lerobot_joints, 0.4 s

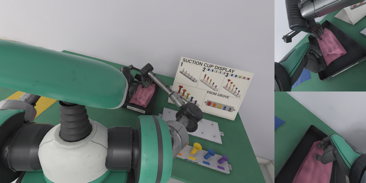R joints 77 49 -58 97 42 -84 61, 636 -258 20, 1 1 -100, 93 -37 0, 25, tips 15 27 124, 21 67 125, 4 67 125, -13 62 121, -27 64 110. L joints 107 4 -86 98 58 -82 73, 470 -167 80, 1 0 -100, -93 37 -1, 33, tips 15 -23 125, 21 -71 125, 4 -71 125, -13 -72 122, -27 -73 109. Torso joints 161. Base. Camera -104 -114 619, 74 -10 -67, -3 -99 11
{"right_j1.pos": 77.3, "right_j2.pos": 49.3, "right_j3.pos": -58.5, "right_j4.pos": 96.9, "right_j5.pos": 42.0, "right_j6.pos": -83.9, "right_j7.pos": 61.0, "right_grip.pos": 26, "right_thumb_x.pos": 15.3, "right_thumb_y.pos": 27.4, "right_thumb_z.pos": 123.8, "right_index_x.pos": 21.1, "right_index_y.pos": 66.5, "right_index_z.pos": 125.2, "right_middle_x.pos": 4.4, "right_middle_y.pos": 67.3, "right_middle_z.pos": 124.6, "right_ring_x.pos": -12.7, "right_ring_y.pos": 61.8, "right_ring_z.pos": 121.2, "right_little_x.pos": -27.2, "right_little_y.pos": 63.6, "right_little_z.pos": 109.6, "left_j1.pos": 107.0, "left_j2.pos": 4.5, "left_j3.pos": -85.8, "left_j4.pos": 98.0, "left_j5.pos": 58.4, "left_j6.pos": -82.3, "left_j7.pos": 73.1, "left_grip.pos": 34, "left_thumb_x.pos": 14.9, "left_thumb_y.pos": -22.7, "left_thumb_z.pos": 124.6, "left_index_x.pos": 21.0, "left_index_y.pos": -70.5, "left_index_z.pos": 125.1, "left_middle_x.pos": 4.2, "left_middle_y.pos": -70.7, "left_middle_z.pos": 125.1, "left_ring_x.pos": -12.9, "left_ring_y.pos": -71.6, "left_ring_z.pos": 121.5, "left_little_x.pos": -27.1, "left_little_y.pos": -73.3, "left_little_z.pos": 109.1, "t1.pos": 161.3, "forward.pos": 0.0, "left.pos": 0.0, "turn_left.pos": 0.0}

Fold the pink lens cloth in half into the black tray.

{"right_j1.pos": 78.0, "right_j2.pos": 49.5, "right_j3.pos": -57.9, "right_j4.pos": 97.4, "right_j5.pos": 42.7, "right_j6.pos": -85.0, "right_j7.pos": 60.6, "right_grip.pos": 29, "right_thumb_x.pos": 15.3, "right_thumb_y.pos": 25.0, "right_thumb_z.pos": 124.8, "right_index_x.pos": 21.1, "right_index_y.pos": 68.6, "right_index_z.pos": 125.2, "right_middle_x.pos": 4.4, "right_middle_y.pos": 69.3, "right_middle_z.pos": 125.6, "right_ring_x.pos": -12.7, "right_ring_y.pos": 68.8, "right_ring_z.pos": 121.2, "right_little_x.pos": -27.2, "right_little_y.pos": 70.8, "right_little_z.pos": 109.6, "left_j1.pos": 107.0, "left_j2.pos": 4.5, "left_j3.pos": -85.8, "left_j4.pos": 97.9, "left_j5.pos": 58.4, "left_j6.pos": -82.3, "left_j7.pos": 73.0, "left_grip.pos": 35, "left_thumb_x.pos": 14.8, "left_thumb_y.pos": -22.4, "left_thumb_z.pos": 124.8, "left_index_x.pos": 21.0, "left_index_y.pos": -71.0, "left_index_z.pos": 124.9, "left_middle_x.pos": 4.2, "left_middle_y.pos": -70.0, "left_middle_z.pos": 125.0, "left_ring_x.pos": -13.0, "left_ring_y.pos": -71.0, "left_ring_z.pos": 121.4, "left_little_x.pos": -27.1, "left_little_y.pos": -73.5, "left_little_z.pos": 109.1, "t1.pos": 161.3, "forward.pos": 0.0, "left.pos": -0.1, "turn_left.pos": 0.0}
